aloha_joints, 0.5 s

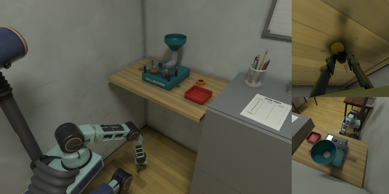R joints 23 112 6 61 -67 -19 10, 527 -52 36, 40 25 -88, -54 84 0, 32. Torso joints 13. Base. Camera -312 -621 1425, 71 42 -57, 50 -87 -2
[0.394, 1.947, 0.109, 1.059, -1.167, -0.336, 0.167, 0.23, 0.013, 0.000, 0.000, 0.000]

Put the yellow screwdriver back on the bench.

[0.397, 1.702, 0.036, 1.445, -0.929, -0.461, -0.047, 0.00, 0.013, 0.000, 0.000, 0.000]
